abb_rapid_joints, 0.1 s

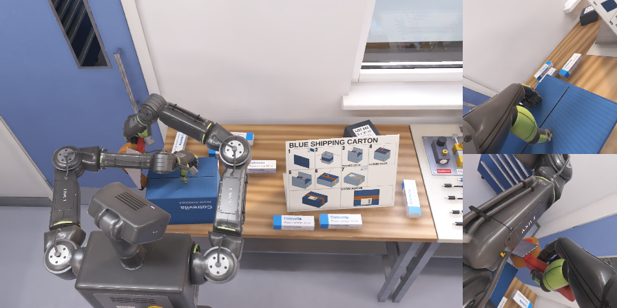R joints 112 9 -89 74 114 -65 -33, 501 97 1206, 27 -6 -96, -6 99 -8, 17, tips 20 34 123, 19 68 124, 4 63 124, -13 62 121, -28 64 109. L joints 99 16 -102 103 59 -67 78, 490 -46 1028, 1 -2 -100, -95 32 -2, 60, tips 15 -9 125, 21 -84 125, 4 -84 125, -12 -85 122, -28 -87 109. Torso joints 471. Base. Camera -431 -355 2331, 61 10 -79, 7 -100 -7
T_ROB_R: MoveAbsJ [112.3,9.1,-89.4,73.5,113.6,-64.9,-33.5], vmax, fine, tool0;
T_ROB_R: g_MoveTo 16.7;
T_ROB_R: Set_thumb [19.9,33.8,123.1];
T_ROB_R: Set_index [18.9,67.7,124.5];
T_ROB_R: Set_middle [4.3,63.4,123.8];
T_ROB_R: Set_ring [-12.7,61.9,121.1];
T_ROB_R: Set_little [-27.7,63.9,109.3];
T_ROB_L: MoveAbsJ [99.4,16.2,-101.8,102.8,59.2,-66.5,78.1], vmax, fine, tool0;
T_ROB_L: g_MoveTo 60.3;
T_ROB_L: Set_thumb [15.4,-9.1,124.8];
T_ROB_L: Set_index [20.9,-84.4,124.9];
T_ROB_L: Set_middle [4.1,-84.2,125.3];
T_ROB_L: Set_ring [-12.4,-84.7,121.6];
T_ROB_L: Set_little [-27.9,-86.5,109.0];
Set_torso [471.0];
Set_base [0.0,0.0,0.0];

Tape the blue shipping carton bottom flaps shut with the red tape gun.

T_ROB_R: MoveAbsJ [113.0,9.2,-88.4,71.6,114.4,-67.3,-35.1], vmax, fine, tool0;
T_ROB_R: g_MoveTo 1.3;
T_ROB_R: Set_thumb [12.1,67.1,105.9];
T_ROB_R: Set_index [19.9,40.9,114.6];
T_ROB_R: Set_middle [4.2,51.8,118.0];
T_ROB_R: Set_ring [-12.7,62.6,121.1];
T_ROB_R: Set_little [-27.6,64.4,109.3];
T_ROB_L: MoveAbsJ [98.8,16.2,-102.5,103.1,58.4,-66.3,78.6], vmax, fine, tool0;
T_ROB_L: g_MoveTo 60.7;
T_ROB_L: Set_thumb [12.6,-9.1,124.7];
T_ROB_L: Set_index [20.9,-84.6,124.9];
T_ROB_L: Set_middle [3.7,-85.4,125.8];
T_ROB_L: Set_ring [-12.3,-84.5,121.6];
T_ROB_L: Set_little [-27.8,-86.5,109.0];
Set_base [0.0,-0.1,0.0];
